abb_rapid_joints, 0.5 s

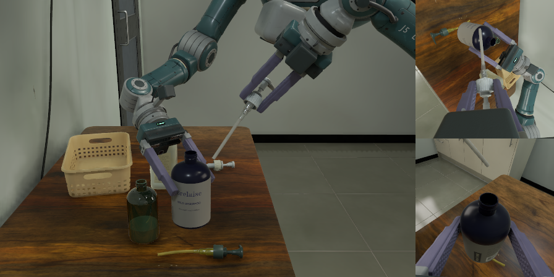R joints 29 11 -24 55 81 -67 91, 391 -9 154, 12 84 -53, 99 -14 0, 70. L joints 26 38 -24 124 75 -86 85, 308 64 307, 13 -65 -75, 51 -61 61, 26. Torso joints 667. Camera 838 476 482, -67 -66 -35, -70 71 0
T_ROB_R: MoveAbsJ [28.6,11.5,-23.5,55.2,80.7,-67.2,91.0], vmax, fine, tool0;
T_ROB_R: g_MoveTo 70.1;
T_ROB_L: MoveAbsJ [26.2,37.9,-24.1,123.6,74.8,-86.2,85.3], vmax, fine, tool0;
T_ROB_L: g_MoveTo 25.9;
Set_torso [666.7];

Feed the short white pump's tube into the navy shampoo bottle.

T_ROB_R: MoveAbsJ [28.6,11.5,-23.5,55.1,80.7,-67.3,90.9], vmax, fine, tool0;
T_ROB_R: g_MoveTo 60.1;
T_ROB_L: MoveAbsJ [46.6,19.9,-27.5,90.5,80.2,-93.5,118.4], vmax, fine, tool0;
T_ROB_L: g_MoveTo 0.0;
